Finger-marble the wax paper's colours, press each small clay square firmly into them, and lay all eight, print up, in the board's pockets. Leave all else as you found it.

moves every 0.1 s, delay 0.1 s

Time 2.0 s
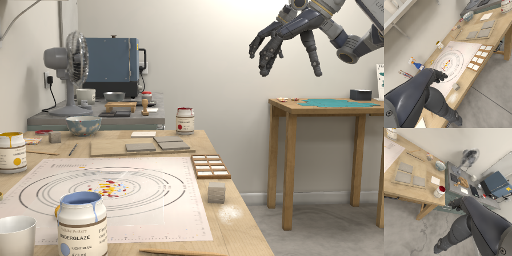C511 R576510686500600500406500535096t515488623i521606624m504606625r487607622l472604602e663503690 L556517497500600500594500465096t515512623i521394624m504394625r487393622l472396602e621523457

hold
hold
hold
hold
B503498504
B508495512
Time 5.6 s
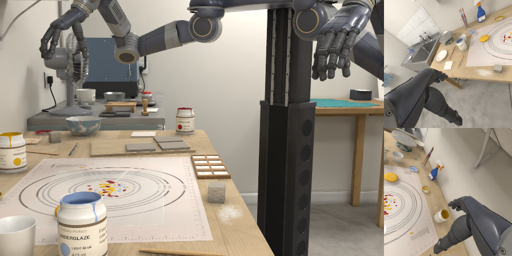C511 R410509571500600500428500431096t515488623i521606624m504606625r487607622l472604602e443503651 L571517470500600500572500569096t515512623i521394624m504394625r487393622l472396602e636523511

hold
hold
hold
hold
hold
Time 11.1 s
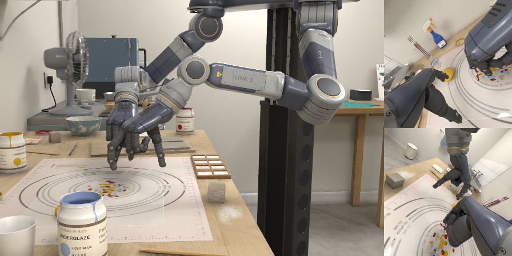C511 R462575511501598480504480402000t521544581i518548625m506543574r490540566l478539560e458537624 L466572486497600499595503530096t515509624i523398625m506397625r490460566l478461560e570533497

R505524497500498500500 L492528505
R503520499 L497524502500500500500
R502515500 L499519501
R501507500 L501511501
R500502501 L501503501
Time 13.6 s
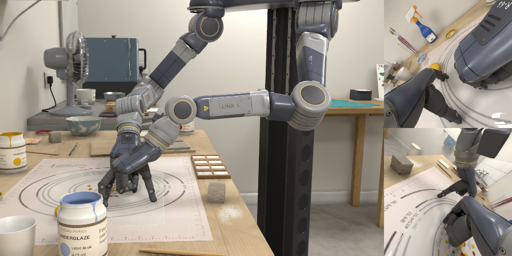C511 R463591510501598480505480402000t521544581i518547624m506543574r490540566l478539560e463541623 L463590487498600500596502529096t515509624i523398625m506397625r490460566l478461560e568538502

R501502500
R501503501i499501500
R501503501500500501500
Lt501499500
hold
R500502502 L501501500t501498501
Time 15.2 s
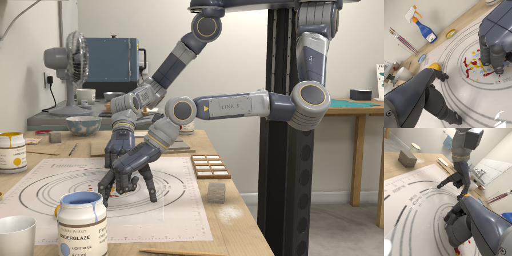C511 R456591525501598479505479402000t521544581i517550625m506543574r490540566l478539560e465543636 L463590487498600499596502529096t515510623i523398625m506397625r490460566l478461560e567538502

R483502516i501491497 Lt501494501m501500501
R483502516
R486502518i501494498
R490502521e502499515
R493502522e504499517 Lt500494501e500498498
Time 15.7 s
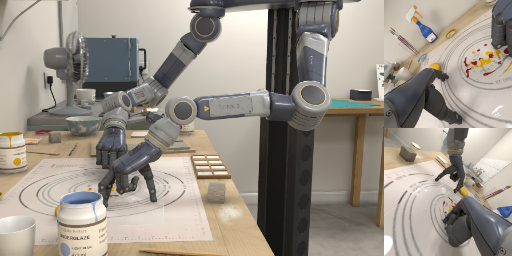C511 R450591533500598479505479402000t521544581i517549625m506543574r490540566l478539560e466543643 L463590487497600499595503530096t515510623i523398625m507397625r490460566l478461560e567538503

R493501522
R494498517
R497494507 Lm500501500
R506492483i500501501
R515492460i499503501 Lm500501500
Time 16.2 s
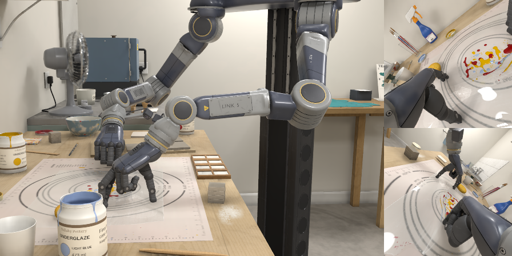C511 R448589537501598480505480402000t521544581i518545623m506543574r490540566l478539560e466542646 L463590487498600499595502530096t515509623i523398625m507397625r490460566l478461560e567537502

R521495449e484494458
R521499448e487493455 Lt500495501
R521503449i500502501e492493453
R519505454499500500500 Lt499495501m499501501
R510507474
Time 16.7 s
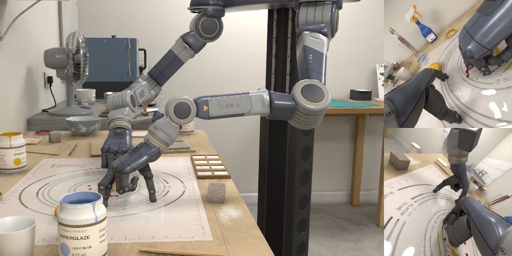C511 R459589510501598481506481402000t521544581i517547624m506543574r490540566l478539560e460539622 L463590487498600499596502529096t515509623i523398625m507398625r490460566l478461560e567537502

R499507497
R490504511
R486502516
R488502519
R492502520i500498499
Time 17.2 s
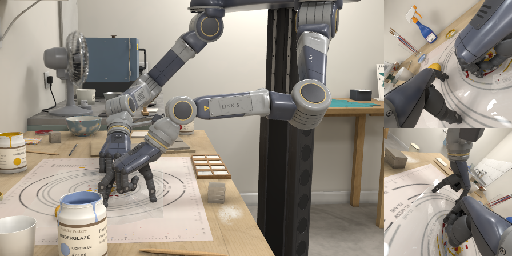C511 R455591513501598480506480402000t521544581i517551625m506543574r490540566l478539560e461540625 L463590487497600499596503529096t515509623i523398625m506398625r490460566l478461560e568537502

R495502522i500496499
R494502522i500495498
R491502519e500500515
R486502517i501495498e497497512 Lm500501500
R482502516
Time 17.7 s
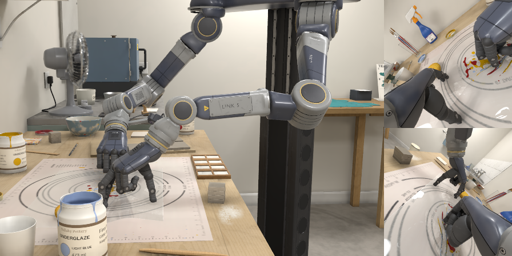C511 R451591523501598479506479402000t521544581i517549625m506543574r490540566l478539560e462541635 L463590487497600499596503529096t515509623i523398625m506398625r490460566l478461560e567537502

R484502516i501494498
R487502518i501494498
R491502521i501495498
R494502522i500497499
R494501521i500497499
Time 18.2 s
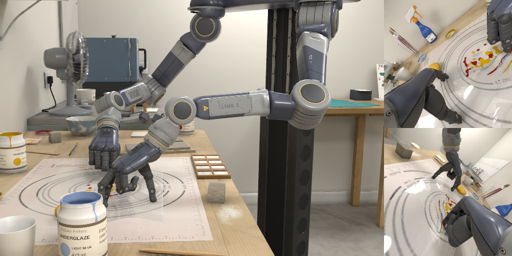C511 R445591533501598479506479402000t521544581i517551625m506543574r490540566l478539560e465542642 L463590487498600499596502529096t515509623i523398625m507398625r490460566l478461560e567537502

R494498517
R496494508i501494498
R506491483i500499500e489493488
R516492460i500502501e484491469 Lm500500501
R521496449e486492459
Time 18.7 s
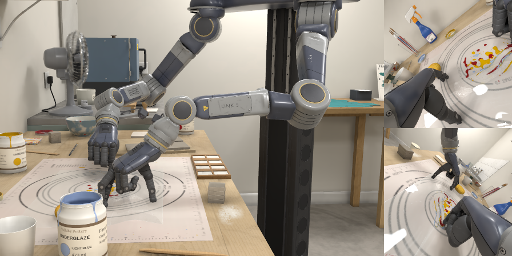C511 R446588529501598480506480402000t521544581i518546624m506543574r490540566l478539560e462540639 L463590487498600499596502529096t514509623i523398625m506398625r490460566l478461560e567537502

R521499448e490493455
R521503449e494493453
R520505453
R513503471
R504500490
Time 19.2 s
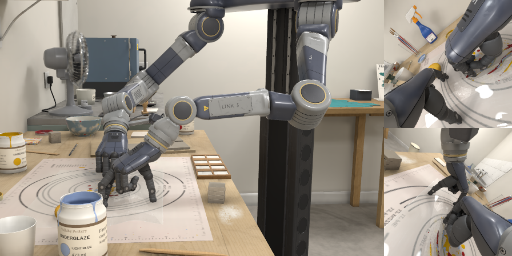C511 R456589504501598480506480402000t521544581i518547624m506543574r490540566l478539560e459536617 L463590487497600499596503529096t515509623i523398625m507398625r490460566l478461560e568537502

hold
hold
hold
hold
R500501500
R500502500
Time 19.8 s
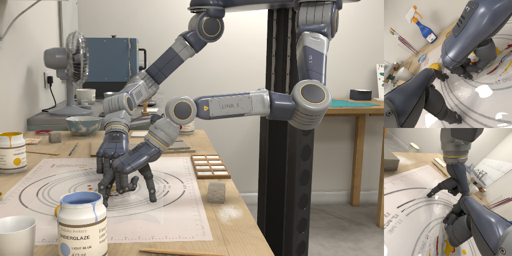C511 R456589505501598480506480402000t521544581i518547624m506543574r490540566l478539560e459536617 L463590487497600499596503529096t515509623i523398625m506398625r490460566l478461560e568537502

hold
hold
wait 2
R498503504
R495507508 Lm500499500
R490505511
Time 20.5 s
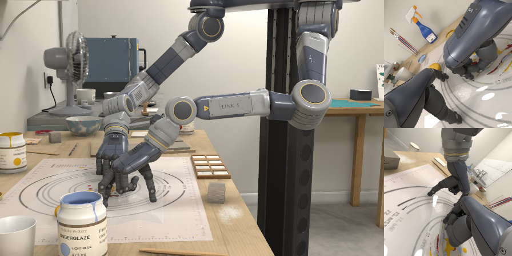C511 R455591506501598480506480402000t521544581i518548625m506543574r490540566l478539560e460537618 L463590487497600499596503529096t515509623i523398625m506398625r490460566l478461560e568537502

R486503514
R487503518
R491503521i500497499
R494503523e501503519
R494503522i500495498e501502519 Lm499500500
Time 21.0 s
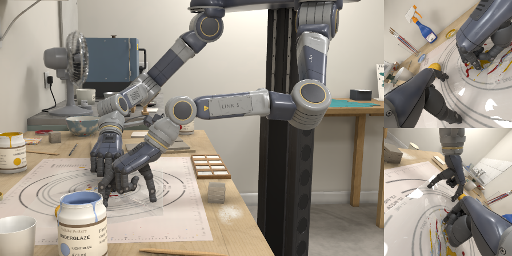C511 R450591516501598479506479402000t521544581i517552626m506543574r490540566l478539560e460539627 L463590487498600499596503529096t515509623i523398625m507397625r490460566l478461560e567537502

R489503520i501493498e501501515
R486503517e500500511
R483503516i501493498
R483503516i501493498
R487503519
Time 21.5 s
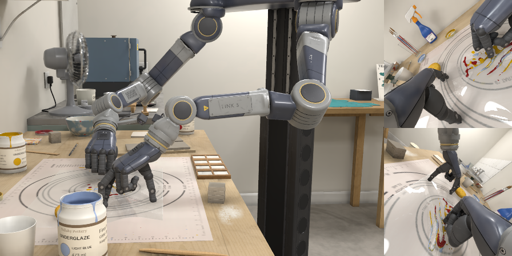C511 R443591524501598479506479402000t521544581i517548625m506543574r490540566l478539560e461539633 L463590487498600499596502529096t515509623i523398625m506397625r490460566l478461560e567537502

R491503522
R494503522
R495502521i500497499
R495498517i500498499 Lm500500501
R497494508 Lt500495501
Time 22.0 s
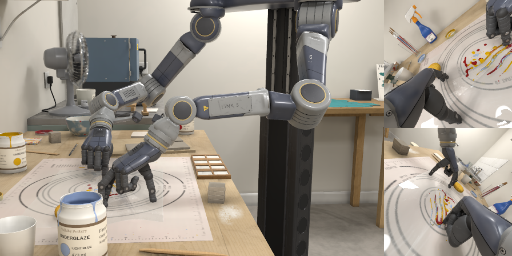C511 R440591534501598480506480402000t521544581i518545624m506543574r490540566l478539560e464541641 L463590487498600499596502529096t515509623i523398625m506397625r490460566l478461560e567537502

R506492484e490493489
R516493460i499504501e485490470
R520496449e487490459
R521499448e492491456
R521503449i500502501e496492454 Lt500495501
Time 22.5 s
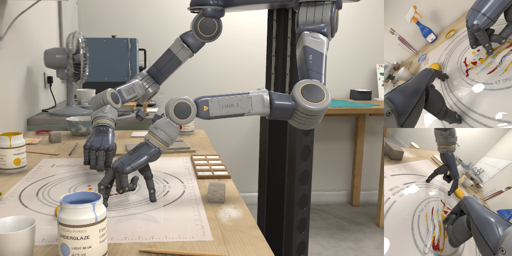C511 R447588515501598480506480402000t521544580i518545624m506543574r490540566l478539560e458537626 L463590487497600499596503529096t515509623i523398625m507398625r490460566l478461560e568537502

R519505454e501493455
R510507475e503497474
R499507497i500501500
R490505511
R486503516 Lm499500500
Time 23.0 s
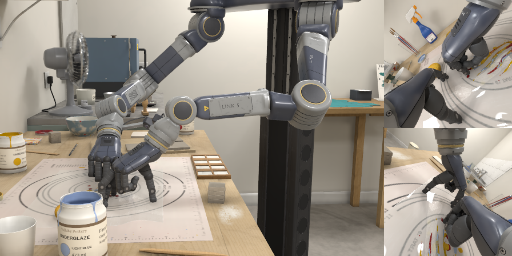C511 R450591505501598480506480402000t521544581i518546624m506543574r490540566l478539560e458535616 L463590487497600499596503529096t515509623i523398625m507397625r490460566l478461560e568537502

R487503519i499502501
R491503521
R494503522i499502501
R494503522
R489503521i500496499
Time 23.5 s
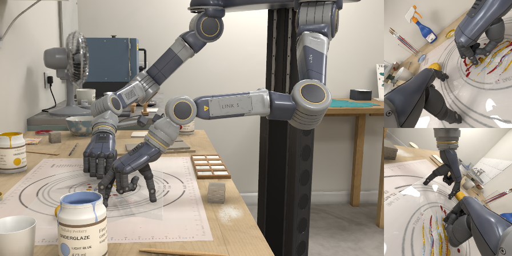C511 R446591514501598479506479402000t521544581i516553626m506543574r490540566l478539560e459538625 L463590487498600499596502529096t515509623i523398625m506397625r490460566l478461560e567537502

R485503519i501494498e498499512
R483503517i501493498
R484503516i501494498 Lm499501501
R487503519
R491503522
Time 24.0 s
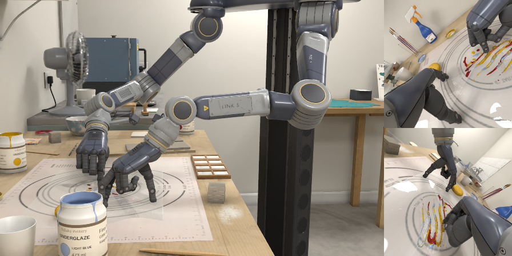C511 R438591523501598479506479402000t521544581i517550625m506543574r490540566l478539560e459538631 L463590487497600499596503529096t515509623i523398625m506397625r490460566l478461560e567537502

R494503523i501494498
R495503522
R494499518i501493498
R497495509i501494498 L501506500500500499500
R506492484i500498499e491493489
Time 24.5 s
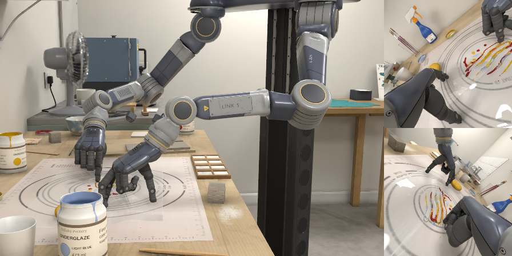C511 R436589532501598480505480402000t521544581i518545623m506543574r490540566l478539560e462540638 L463590487498600499596503529096t515509623i523398625m506398625r490460566l478461560e567537502

R515493460i500501500e487489470 L502506500
R520496449e489489459
R522499448e494490456
R522503449e499491454
R519505453
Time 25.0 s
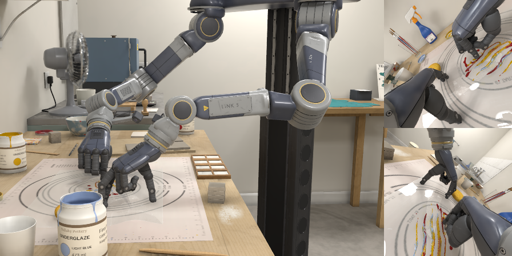C511 R446589505501598481506480402000t521544580i518545623m506543574r490540566l478539560e457534618 L463590487498600499596503529096t515509623i523398625m506398625r490460566l478461560e567537502

R512503471
Lm500500499
R500500500 Lm500500499
Lm500501500
Lm500501501
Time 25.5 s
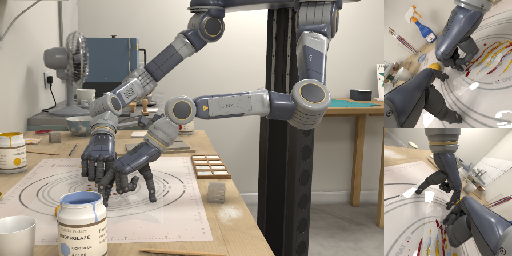C511 R448590500501598480506480402000t521544580i518545623m506543574r490540566l478539560e458533610 L463590487498600499596502529096t515509623i523398625m506397624r490460566l478461560e567537502

hold
R500500501
R498503504
R496507507
R491506511
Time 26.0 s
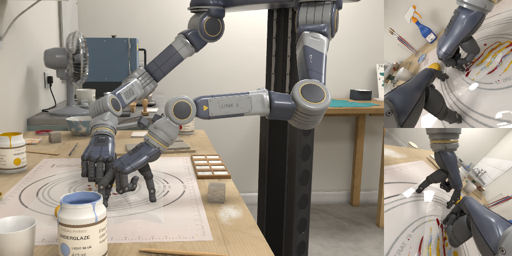C511 R447591501501598480506480402000t521544580i518545623m506543574r490540566l478539560e458534612 L463590487498600499596502529096t515509623i523398625m507398625r490460566l478461560e567537502

R486502514i500502501
R487502517
R490503520i499502501
R493503523i499501500 Lt499496501m499501501
R494503523e499503519
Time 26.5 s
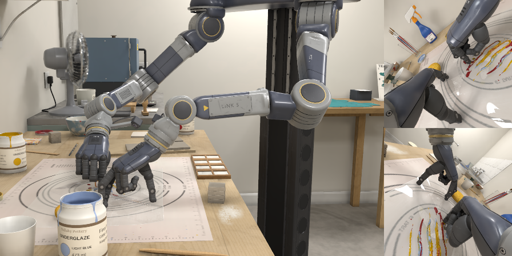C511 R442591510501598479506479402000t521544581i517549625m506543574r490540566l478539560e458536619 L463590487498600499596502529096t515508623i523398625m507397625r490460566l478461560e567537502

R491503520i500499500e498501515
R487503517
R484503517
R483503516i500497499
R486503518i500496499
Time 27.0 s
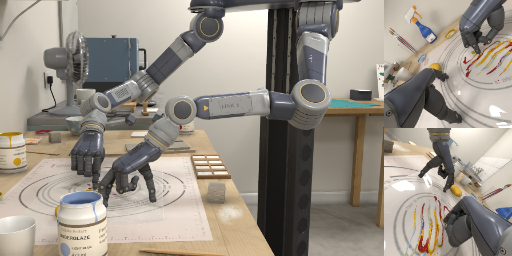C511 R436591519501598479506479402000t521544581i517552626m506543574r490540566l478539560e458537626 L463590487498600499596502529096t515508623i523398625m506397625r490460566l478461560e567537502

R490503521i501495498
R494503523i501493498
R495503523
R496499518e500499513
R496496511
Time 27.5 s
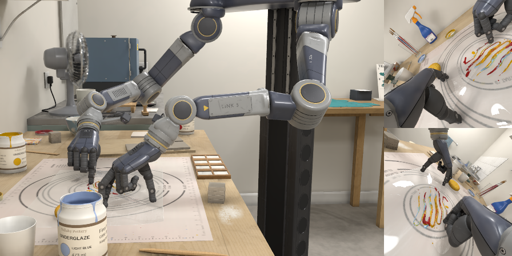C511 R432591529501598480506480402000t521544581i517547624m506543574r490540566l478539560e460539634 L463590487498600499596503529096t515509623i523398625m506398625r490460566l478461560e567537502

R504493489
R515492464i500501500
R521495450i500502501
R521498448e494488457
R521502449
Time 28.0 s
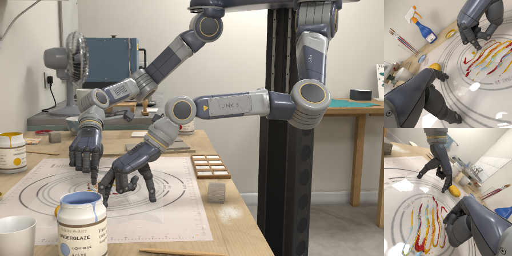C511 R440588509501598480506480402000t521544581i518548625m506543574r490540566l478539560e457534620 L463590487498600499596503529096t515509623i523398625m506398625r490460566l478461560e567537502

R520505451
R513507470
R502508494
R491505509
R485503515
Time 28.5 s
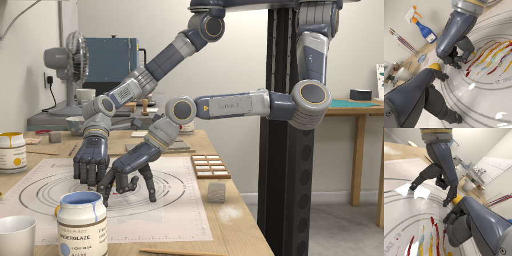C511 R443591499501598480506480402000t521544581i517549625m506543574r490540566l478539560e458533609 L463590487498600499596503529096t515508623i523398625m506397626r490460566l478461560e567537502

R486503518
R489503521i500497499 Lm500501500
R493503523i500496499e497504520
R493503523
R491503521i501494498
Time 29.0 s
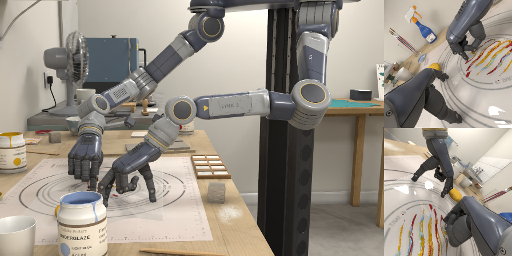C511 R437591509501598479506479402000t521544581i517550625m506543574r490540566l478539560e457535618 L463590487498600499596502529096t515509623i523398625m507397625r490460566l478461560e567537502

R487503518i501495498
R484503517
R484503517
R487502519i500497499
R492502521i499500500
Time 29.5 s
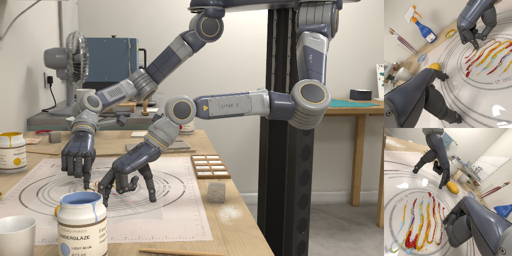C511 R430591518501598479506479402000t521544580i518545624m506543574r490540566l478539560e458536623 L463590487498600499596502529096t515509623i523398625m507397625r490460566l478461560e567537502

R494502523i500499500e501502517
R495502523i500499500e501502517
R496499519i500498499e501501514
R496495513 L502505500i500499500
R498486506 L502502500t499498500i500497499m499497500
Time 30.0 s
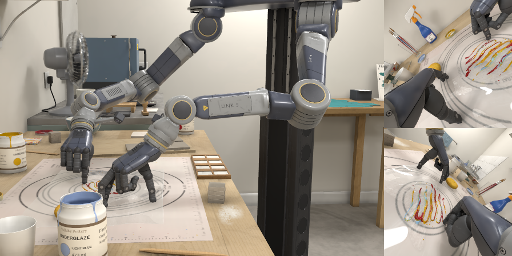C511 R428590528501598480506480402000t521544580i518545623m506543574r490540566l478539560e458537632 L463590487498600499596502529096t515509623i523398625m506398625r490460566l478461560e567537502

R499477502 L502496500
R501472500i499504501 L502487500m499496501
R501471501 L501476500t500501500m500498500
R502476502 L501473501t501504500m501500500
R502483501i500502501 L501475501t501504500
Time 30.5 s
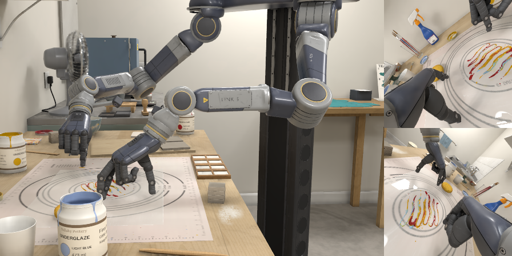C511 R427576529501598480506480402000t521544580i518546624m506543574r490540566l478539560e455533634 L463581487498600499596502529096t515510623i523397625m506394625r490460566l478461560e568535500

R501491501 L501484501
Re496496499 L501494500
R501500500
hold
hold
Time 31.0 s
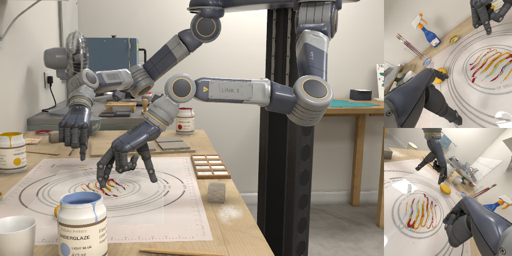C511 R427575528501598480506480402000t521544581i518547624m506543574r490540566l478539560e454532635 L463578487498600499596502529096t515511623i523397625m507394625r490460566l478461560e568534499

hold
hold
R502498501
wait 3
Rt500500505i499507502m500500503
Rt498495524i499521504m499500516
Rt496473541i501541503m498518538
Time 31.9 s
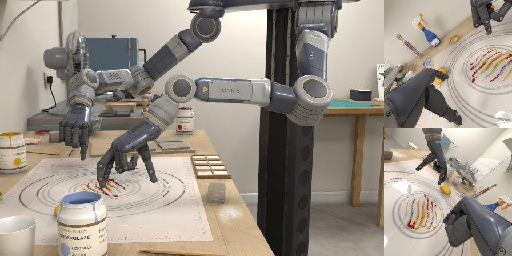C511 R427575529501598480506480402000t521544584i517551626m506543576r490540566l478539560e454532635 L463578487498600499596502529096t515511623i523397625m507394625r490460566l478461560e568534499

Rt494449536i505547499m499551546l501500500
Rt496453519i506539496m501556533
Rt498469502i505522496m502540512
Rt500488498i503512497m501519500
Rt500495498m500509499
